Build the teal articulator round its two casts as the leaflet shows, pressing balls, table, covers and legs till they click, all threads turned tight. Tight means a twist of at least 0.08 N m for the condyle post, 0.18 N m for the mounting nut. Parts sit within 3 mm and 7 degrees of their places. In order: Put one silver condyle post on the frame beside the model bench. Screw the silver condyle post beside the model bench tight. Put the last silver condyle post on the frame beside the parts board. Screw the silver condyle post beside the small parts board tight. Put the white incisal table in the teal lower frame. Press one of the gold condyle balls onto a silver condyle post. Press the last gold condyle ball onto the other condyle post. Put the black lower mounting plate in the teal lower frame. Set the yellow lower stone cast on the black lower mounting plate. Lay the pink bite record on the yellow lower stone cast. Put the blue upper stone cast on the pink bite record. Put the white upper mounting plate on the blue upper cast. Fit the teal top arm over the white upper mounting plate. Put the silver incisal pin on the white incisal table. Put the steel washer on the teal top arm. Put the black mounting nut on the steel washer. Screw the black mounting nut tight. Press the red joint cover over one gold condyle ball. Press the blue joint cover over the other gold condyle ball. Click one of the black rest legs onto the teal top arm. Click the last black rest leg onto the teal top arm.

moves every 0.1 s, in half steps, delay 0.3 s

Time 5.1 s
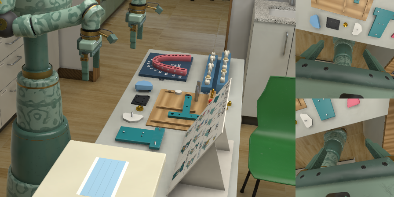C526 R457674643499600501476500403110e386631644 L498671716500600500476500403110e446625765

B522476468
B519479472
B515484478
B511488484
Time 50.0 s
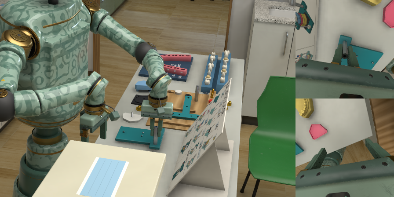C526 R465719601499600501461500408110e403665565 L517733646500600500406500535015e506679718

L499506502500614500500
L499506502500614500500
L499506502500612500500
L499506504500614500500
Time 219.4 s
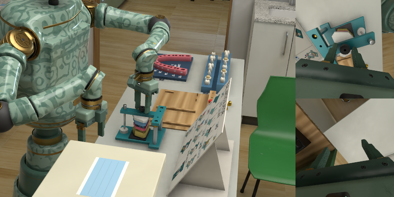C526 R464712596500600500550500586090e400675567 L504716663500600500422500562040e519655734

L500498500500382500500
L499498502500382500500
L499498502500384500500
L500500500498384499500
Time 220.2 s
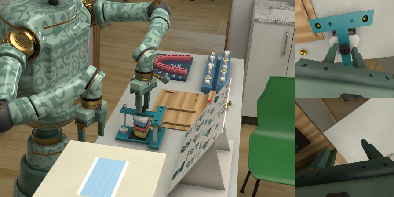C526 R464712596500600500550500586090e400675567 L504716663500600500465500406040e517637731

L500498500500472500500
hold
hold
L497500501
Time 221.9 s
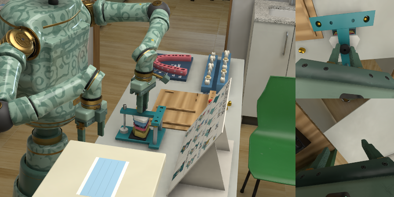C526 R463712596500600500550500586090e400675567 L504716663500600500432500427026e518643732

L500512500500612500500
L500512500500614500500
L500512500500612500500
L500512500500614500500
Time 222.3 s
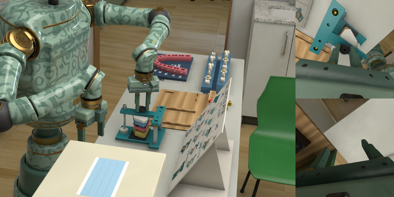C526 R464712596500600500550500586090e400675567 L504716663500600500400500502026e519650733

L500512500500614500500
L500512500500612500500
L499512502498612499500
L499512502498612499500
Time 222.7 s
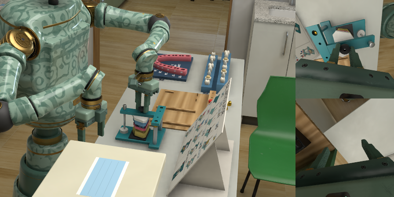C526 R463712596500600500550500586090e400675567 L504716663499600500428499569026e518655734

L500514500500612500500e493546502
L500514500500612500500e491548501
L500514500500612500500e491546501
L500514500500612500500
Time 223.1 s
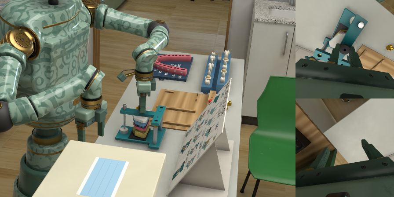C526 R464712596500600500550500586090e400675567 L504716663500600500514500599026e518663734

L499514502500612500500
L499514502498612499500
L499514502500612500500
L499514502500612500500e482546496
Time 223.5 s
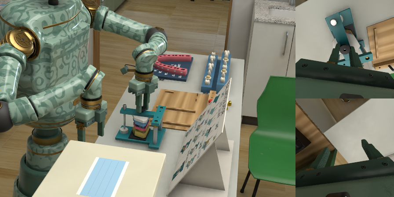C526 R463712596500600500550500586090e400675567 L504716663500600501577500563026e516669734

L499514502500614500500e480548497
L499512502500606500500e482542496
L500508500500566500500
L500502500500524500514
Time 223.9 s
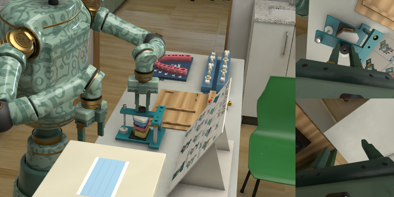C526 R463712596500600500550500586090e400675567 L504716663500600500599500484026e514676733

hold
hold
L499498502
L501498503500492500500
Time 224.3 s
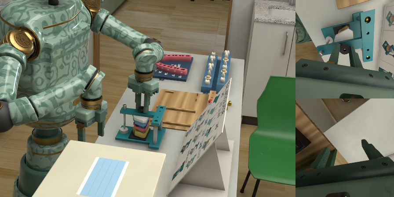C526 R464712596500600500550500586090e400675567 L504716663500600500579500438040e512680733

L502498501500450500500
L500498500500406500500
L497500501500388500500
L499500502500384500500e511470504
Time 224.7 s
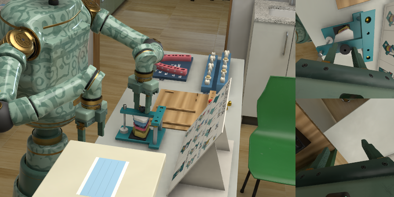C526 R464712596500600500550500586090e400675567 L504716663500600500580500440040e512680733

L500498500500382500500
L500498500500384500500
L500500500500382500500
L499500502500382500500
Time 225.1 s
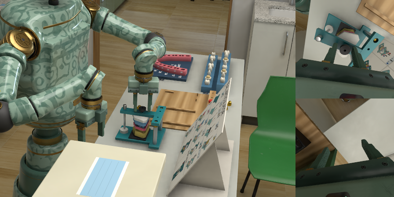C526 R464712596500600500550500586090e400675567 L504716663500600500599500514040e515673734

L499498502500384500500e506472502
L500498500500382500500
L500498500500384500500
L500498500500384500500
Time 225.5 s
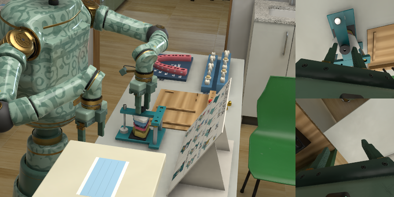C526 R464712596500600500550500586090e400675567 L504716663500600500552500585040e517665734

L497498501500382500500
L497500501500382500500
L500500500500384500500
L500498500500384500500
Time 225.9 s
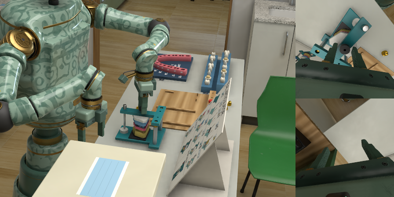C526 R464712596500600500550500586090e400675567 L504716663500600500467500594040e518657734

L499498502500384500500
L497498501500382500500e498472495
L498498499500382500500
L500500500500382500500
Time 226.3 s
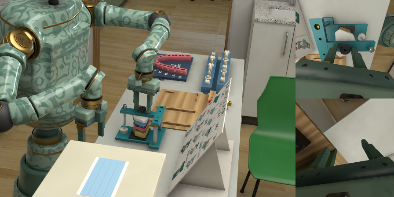C526 R464712596500600500550500586090e400675567 L504716663500600500406500534040e519649733

L500498500500382500500
L500498500498382499500
L499498502498384499500
L497498501499388502500
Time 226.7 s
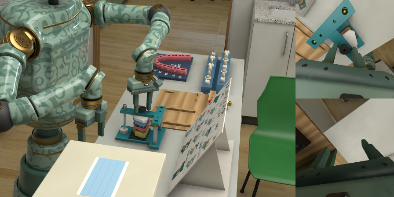C526 R464712596500600500550500586090e400675567 L504716663500600501421500439040e517640731

L498498499499414502500
L500500500500444500500
L499500502500472500500
hold
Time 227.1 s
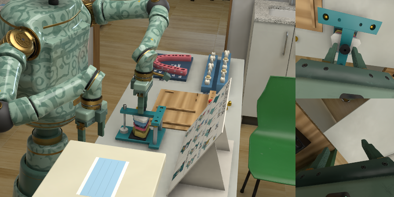C526 R464712596500600500550500586090e400675567 L504716663500600500486500401040e516634730

hold
hold
L500500500500500500460
hold
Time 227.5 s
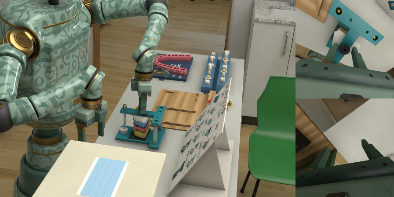C526 R464712596500600500550500586090e400675567 L504716663500600500512500401040e515632729

hold
hold
L499502502500526500500
L499508502500570500500
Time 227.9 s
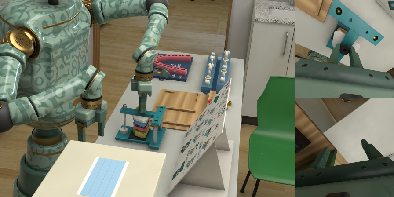C526 R464712596500600500550500586090e400675567 L504716663500600500512500401026e515632729

L499512502500600500500
L499512502500612500500
L500512500500614500500
L500512500501614498500
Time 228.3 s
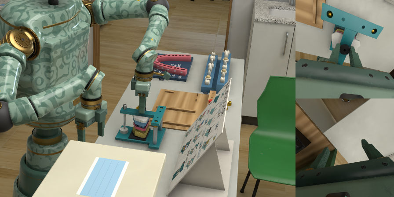C526 R463712596500600500550500586090e400675567 L504716663500600500478500402026e516634730

L499512502501612498500
L501512503500614500500
L501512503500614500500
L502512501501614498500
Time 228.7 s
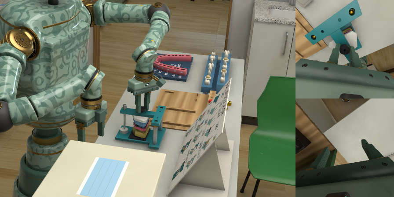C526 R463712596500600500550500586090e400675567 L504716663500600500408500461026e518644732

L502512501501614498500
L502512501501612498500
L502512501501612498500
L502512501499612497500
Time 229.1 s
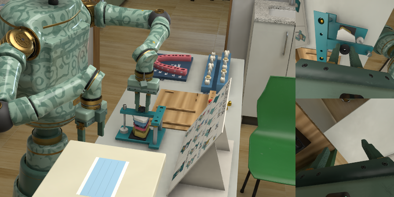C526 R463712596500600500550500586090e400675567 L504716663499600500406499534026e519649734

L502512501498614499500
L502512501500614500500
L502512501500614500500e495548502
L500512500498612499500
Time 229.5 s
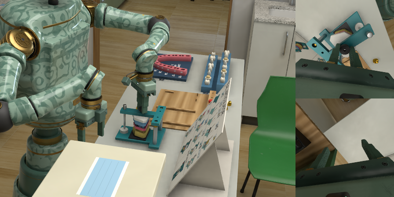C526 R463712596500600500550500586090e400675567 L504716663499600500472499596026e518657734

L500512500498612499500
L500512500498614499500
L500512500500614500500
L500514500500612500500
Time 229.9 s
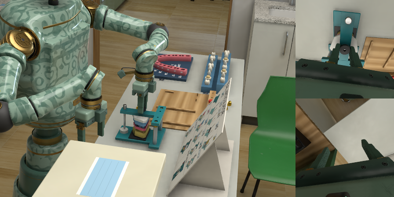C526 R463712596500600500550500586090e400675567 L504716663499600500544500590026e518663734

L500514500500612500500
L500514500500614500500e485546499
L500514500500612500500e484548498
L499514502500614500500e482546497
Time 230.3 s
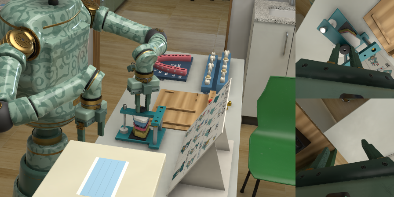C526 R463712596500600500550500586090e400675567 L504716663500600500599500516026e516671734

L499510502500588500500
L500504500500542500500
L500500500500512500514
hold
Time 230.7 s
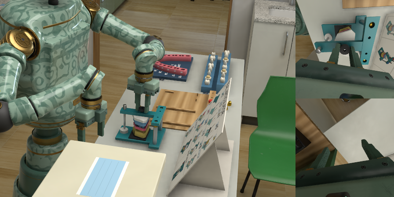C526 R463712596500600500550500586090e400675567 L504716663500600500585500447026e514677733

hold
hold
L499500502500474500500
L499500502500426500500
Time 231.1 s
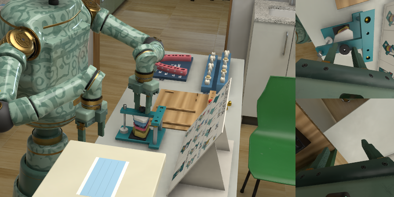C526 R464712596500600500550500586090e400675567 L504716663500600500579500438040e513678733

L500498500500394500500
L500498500500384500500
L500498500500382500500e509470504
L500500500500384500500
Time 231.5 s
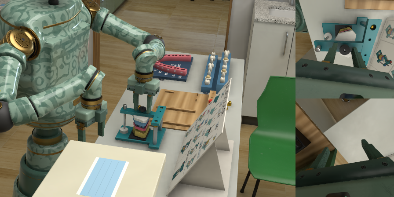C526 R464712596500600500550500586090e400675567 L504716663500600500595500470040e514676734

L499500502500384500500
L499498502500382500500
L498498499500382500500
L500498500500382500500
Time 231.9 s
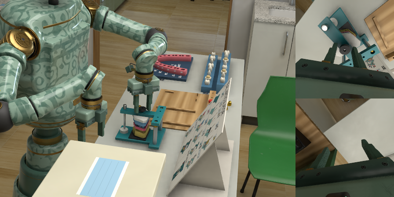C526 R464712596500600500550500586090e400675567 L504716663500600500584500555040e516669734

L500498500500382500500
L499500502500384500500e504474501
L499500502500382500500
L499500502500384500500
